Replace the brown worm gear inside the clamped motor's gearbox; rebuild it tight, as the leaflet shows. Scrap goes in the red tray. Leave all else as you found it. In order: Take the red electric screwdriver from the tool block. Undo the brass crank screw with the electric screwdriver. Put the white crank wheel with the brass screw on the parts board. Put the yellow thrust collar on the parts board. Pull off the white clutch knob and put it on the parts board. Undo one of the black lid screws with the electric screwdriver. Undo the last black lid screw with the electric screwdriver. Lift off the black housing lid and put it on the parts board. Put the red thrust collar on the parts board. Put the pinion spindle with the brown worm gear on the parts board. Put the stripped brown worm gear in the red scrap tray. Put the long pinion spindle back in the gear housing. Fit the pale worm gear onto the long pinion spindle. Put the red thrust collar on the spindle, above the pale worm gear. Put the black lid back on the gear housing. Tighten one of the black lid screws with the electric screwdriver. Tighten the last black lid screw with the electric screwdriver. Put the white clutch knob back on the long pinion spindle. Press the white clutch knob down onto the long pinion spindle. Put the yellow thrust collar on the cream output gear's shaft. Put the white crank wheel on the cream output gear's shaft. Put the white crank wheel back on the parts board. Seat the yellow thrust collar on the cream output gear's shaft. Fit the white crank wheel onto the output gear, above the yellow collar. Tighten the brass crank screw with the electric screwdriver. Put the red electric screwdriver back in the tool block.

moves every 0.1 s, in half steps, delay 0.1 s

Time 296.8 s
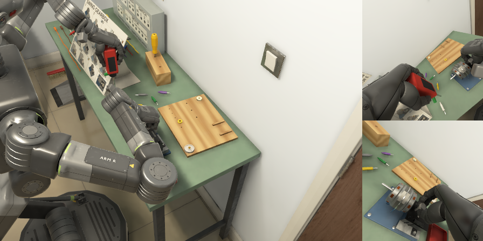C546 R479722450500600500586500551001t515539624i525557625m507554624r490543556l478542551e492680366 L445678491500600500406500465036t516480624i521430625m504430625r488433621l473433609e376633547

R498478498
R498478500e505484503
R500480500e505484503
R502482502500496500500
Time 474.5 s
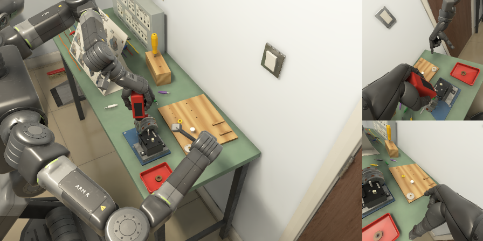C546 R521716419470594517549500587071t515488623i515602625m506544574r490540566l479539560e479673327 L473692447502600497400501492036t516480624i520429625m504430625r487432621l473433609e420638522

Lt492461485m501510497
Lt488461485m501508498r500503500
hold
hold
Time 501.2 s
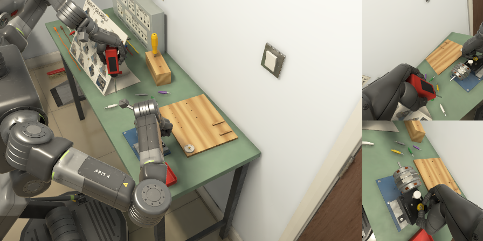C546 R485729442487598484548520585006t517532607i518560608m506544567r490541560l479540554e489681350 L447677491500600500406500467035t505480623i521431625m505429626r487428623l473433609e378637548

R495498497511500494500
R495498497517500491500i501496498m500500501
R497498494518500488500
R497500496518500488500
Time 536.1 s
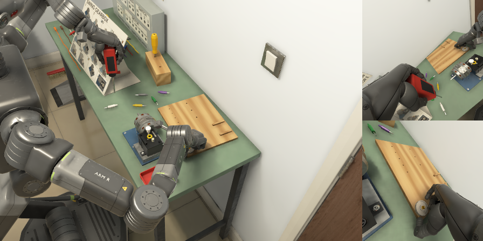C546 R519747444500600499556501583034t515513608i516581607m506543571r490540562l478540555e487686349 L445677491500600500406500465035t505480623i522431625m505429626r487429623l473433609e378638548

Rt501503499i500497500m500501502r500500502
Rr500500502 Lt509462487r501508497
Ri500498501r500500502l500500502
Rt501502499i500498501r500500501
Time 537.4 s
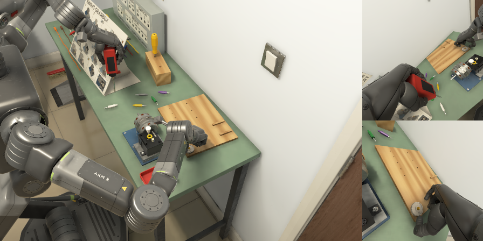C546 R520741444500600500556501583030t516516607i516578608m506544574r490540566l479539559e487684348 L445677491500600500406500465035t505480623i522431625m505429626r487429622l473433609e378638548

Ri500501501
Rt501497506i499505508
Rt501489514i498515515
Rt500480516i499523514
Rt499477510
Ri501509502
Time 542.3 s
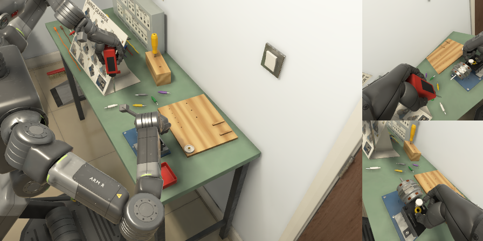C546 R482726447477597512546500589012t515528624i515566625m507544574r490540566l479539560e485682341 L445677491500600500406500465035t505480623i522431625m505429626r487429622l473433609e378638548

R496506501i500501500
R498504500
R498502500
R498502498
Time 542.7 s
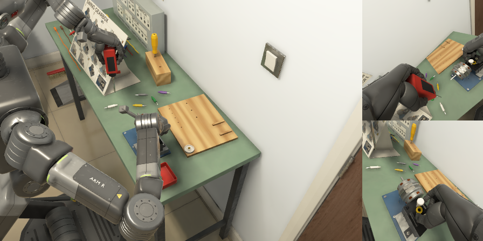C546 R482727447477597512546500589014t515527624i515567625m506544574r490540566l479539560e485683341 L445677491500600500406500465035t505480623i522431625m505429626r487429622l473433609e378638548

hold
R498498500
Rt501499501
hold
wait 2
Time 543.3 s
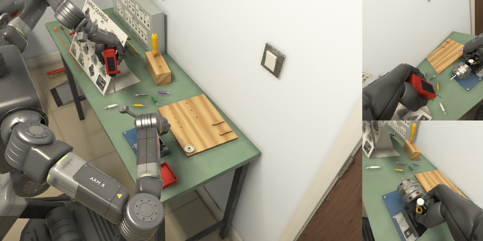C546 R482727447477597512546500589014t515527625i515567625m506544574r490540566l479539560e485683341 L445677491500600500406500465035t505480623i522431625m505429626r487429622l473433609e378638548

hold
Rt500501500i500498500
R500498498t500505499i500497499
Rt501509498i501492498m500500497r500500497l500500498
Rt500501500i500499500m499500500r500500499l501500500
Rr500500501
Rm500500502r500500501l500500501
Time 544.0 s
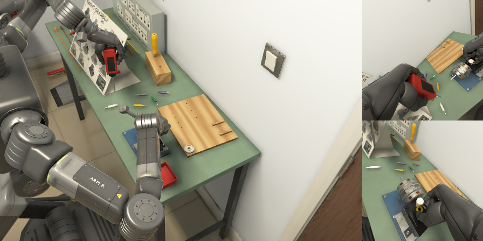C546 R482727447477597512546500589007t515532624i516563625m506544573r490540565l479539559e485683341 L445677491500600500406500465035t505480623i522431625m505429626r487429622l473433609e378638548

R498500500t500498500r500500501
hold
R498502500
Rt500499500
hold
R498502498
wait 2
Rt500503500i500496500
R498500500t500504500
Ri500495500
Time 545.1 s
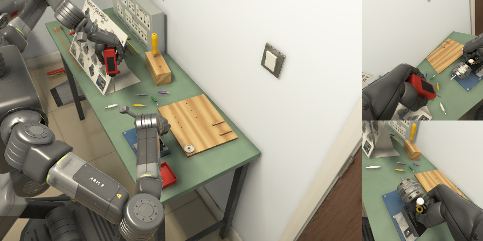C546 R482727447477597512546500589011t515529624i515565625m506544574r490540566l478539560e485683341 L445677491500600500406500465035t505480623i522431625m505429626r487429622l473433609e378638548

Rt500504500i501495500
Rt500499500i501495500
Rt500503499i500497499m500500499r500500499
Rt500507498i500494498m500500497r500500497l501500497
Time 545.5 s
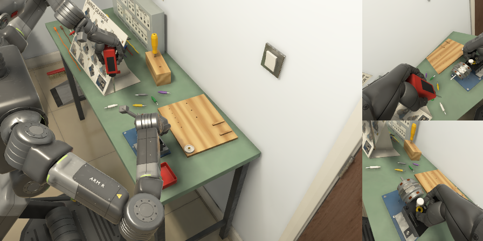C546 R482727447477597512546500589006t515531624i516560626m506544574r490540566l478539560e485683341 L445677491500600500406500465035t505480623i522431625m505429626r487429622l473433609e378638548

Rt500508498i500495498
Rt500509498i501494498m500500497r500500497
Rm500500497r500500497l501501497
Rt500505499m500500497
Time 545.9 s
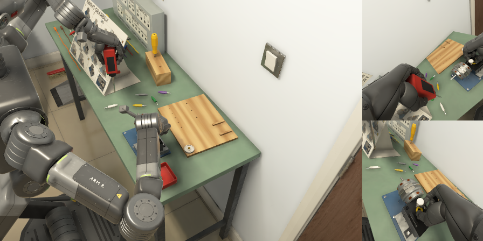C546 R482727447477597512546500589000t516536623i516556624m506544571r490540563l479539557e485683341 L445677491500600500406500465035t505480623i522431625m505429626r487429622l473433609e378638548

R500502498500504500500m500500497r500500497
R502502498500510500500m500500497r500500497l500500498
R504502497500520500500m500500497r500501498
R506502497500530498500m500500497r500501498l500501498
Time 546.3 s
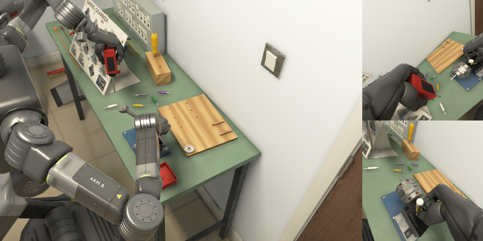C546 R482727447477597513550500587000t516537623i516555624m507544568r490540559l479540554e485683341 L445677491500600500406500465035t505480623i522431625m505429626r487429622l473433609e378638548

R506502499500536500500
R506502499500536500500
R506502499500534500500m500500499r500501499
R506502499500534498500
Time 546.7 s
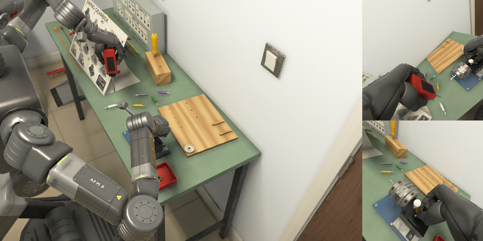C546 R483727447481596518568500573000t516537623i516555624m507544565r490541558l479541552e484686341 L445677491500600500406500465035t505480623i522431625m505429626r487429622l473433609e378638548

R506502499500530500500
R506502501500526500500
R506502501500520500500 Lt508461487r501505499
R504502499500516498500
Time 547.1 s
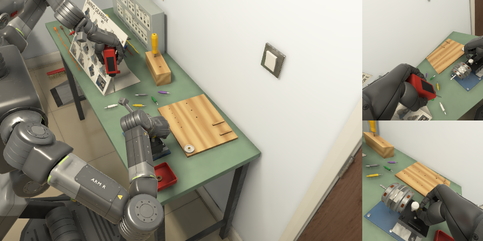C546 R485727447484596522581500559000t516537623i516555624m507544565r490542558l479541552e484688343 L445677491500600500406500465035t505480623i522431625m505429626r487429622l473433609e378638548

R502502500500510500500
hold
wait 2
R500502500
R502502502
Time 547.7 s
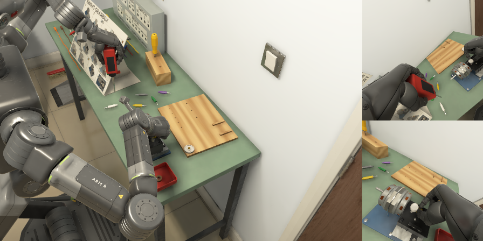C546 R485727447486596523584500554000t516537623i516555624m507544565r490542558l479541552e484690345 L445677491500600500406500465035t505480623i522431625m505429626r487429622l473433609e378638548

R505502503
hold
R502502502
hold
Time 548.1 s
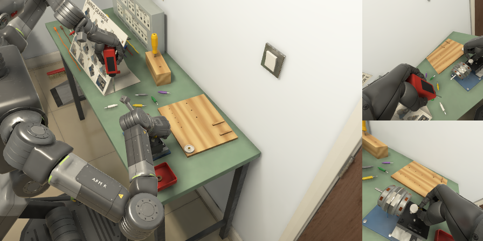C546 R486727448486596522584500555000t516537623i517554624m507544565r490542558l479541552e484690345 L445677491500600500406500465035t505480623i522431625m505429626r487429622l473433609e378638548

hold
R500502500
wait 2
Rt500502500i500499500
R500500500t499497500i499504501m500500502r499500503l500500502
R500498500t499492501i499510501m500499507r500499504l500499503
R500496500t499491501i499512501m500499505r500499508l500498506
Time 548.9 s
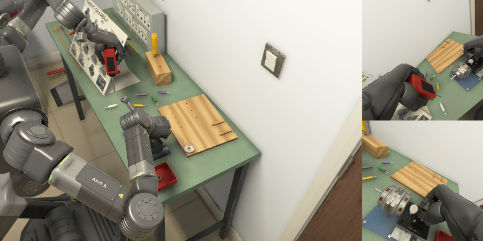C546 R486727448486596522584500555000t516536623i516555624m507544566r490541559l479541553e484690345 L445677491500600500406500465035t505480623i522431625m505429626r487429622l473433609e378638548

R502490498t499491501i499510501
R501484496498500498500t499493501m500500502l500499504
R501472494493500495500t500497500i500501500
R501464494488498492500t501500500
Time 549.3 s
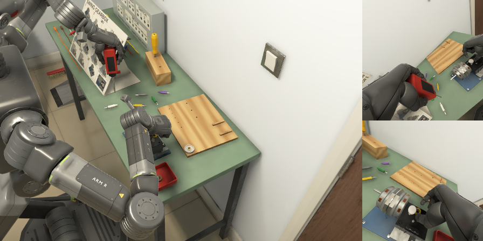C546 R487725447486597521584500554014t515526624i515567625m507543571r490541566l478539559e485689345 L445677491500600500406500465035t505480623i522431625m505429626r487429622l473433609e378638548

R501460494483496487500m499500502e521474527
R501464494479494486500t500501500m499500502
R501470496477494486500
R502474498479496488500
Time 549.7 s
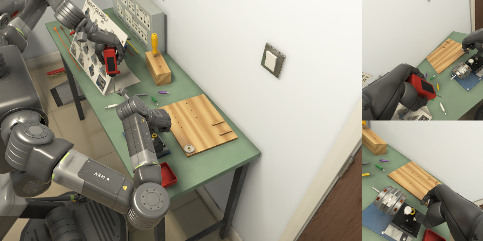C546 R488718446494599510582499557013t515527624i516566625m506543573r490541566l478539559e488685350 L445677491500600500406500465035t505480623i522431625m505429626r487429622l473433609e378638548

R500480498486496490500i499500500
R500486498491498494500
hold
hold
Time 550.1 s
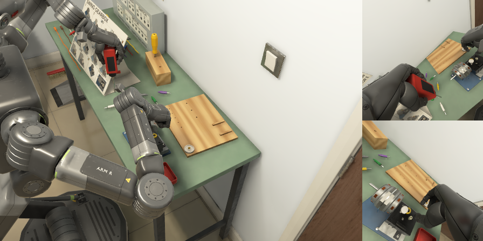C546 R488715445500600500581500558013t515527624i515567625m506543573r490541566l478539559e491682355 L445677491500600500406500465035t505480623i522431625m505429626r487429622l473433609e378638548

hold
Rt500499501i500502501
Rt500491502i499511502
Rt500477502i500524502
Rt500467499i500530499m500500501
Rt500470497i501527497
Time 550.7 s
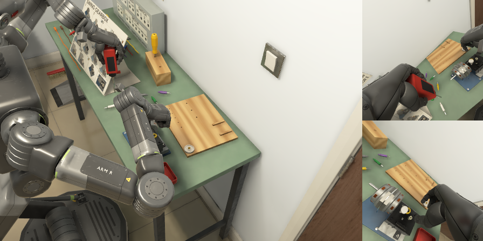C546 R488715445500600500581500558028t515518626i514578627m506543574r490541566l478539559e491682356 L445677491500600500406500465035t505480623i522431625m505429626r487429622l473433609e378638548

Rt500481496i500516496
R498498498i500508498
Lt509461487m500512496
hold
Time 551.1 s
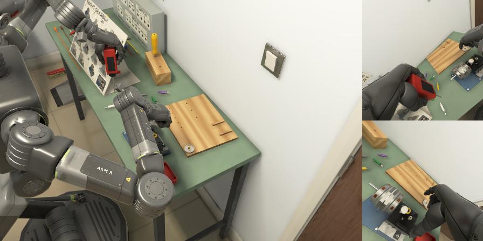C546 R488715445500600500581500558070t515489623i515605624m506543574r490541566l478539559e491682356 L445677491500600500406500465035t505480623i522431625m505429626r487429622l473433609e378638548

hold
hold
Rt500510502i500496502
R498500498t500515502i500490502
R498502500t500516499i500489502
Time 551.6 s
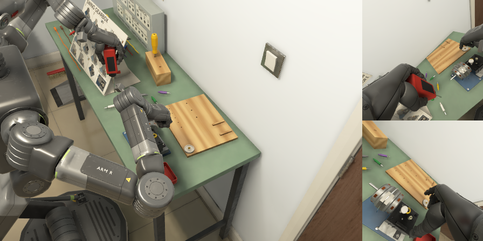C546 R488715445500600500581500558066t515492624i515604624m506543574r490541566l478539559e491682356 L445677491500600500406500465035t506480623i522431625m506429626r487429622l473433609e378638548

R498504500t500512494i500489500
R498506500t500510488
R496506501t501510484
R496508501t501510488i500496491
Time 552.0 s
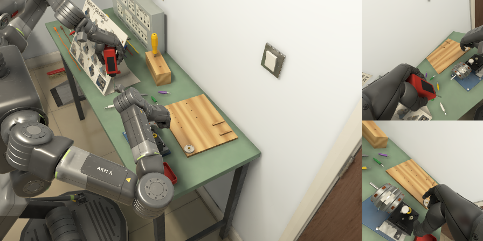C546 R488717445500600500581500558041t515510616i515589626m506543574r490541566l478539559e491683356 L445677491500600500406500465035t506480623i522431625m506429626r487429622l473433609e378638548

R496508501t501512492i500490483
R496508499t501510497i501489483
R496508501t501506499i502491489
R496510501t501504500i502490497
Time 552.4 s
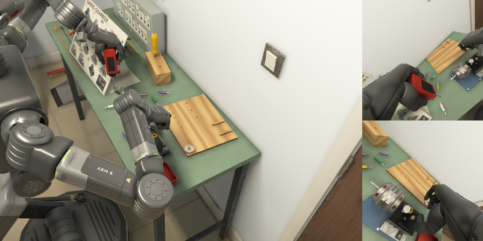C546 R487718446500600500581500558023t517523606i516578609m506543574r490541566l478539559e490684356 L445677491500600500406500465035t506480623i522431625m506429626r487429622l473433609e378638548

R496510501t500500499i500500501
R496510501t500507498i500495498m500500498r500500498l501501498
R496510501t500498500i500496500m500501500r500499500l501500500
R496512501t500500501i500496499
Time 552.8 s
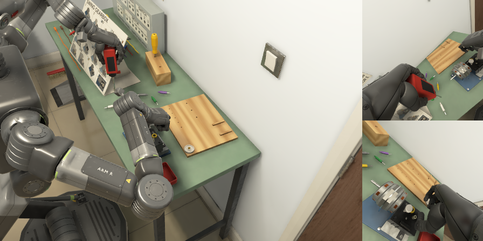C546 R487721446500600500581500558016t517527605i517572607m506543574r490541565l479539559e490685356 L445677491500600500406500465035t506480623i522431625m506429626r487429622l473433609e378638548

R496512501t500504499i501492498m500500499r500500499l500500499
R496514501t500499500i500499500m500500501r500500501l500500501
R496514501t500502499i500496499m500500499r500501500l500501500
R496514503t500498501i499502501m500500501r500500501l500500501
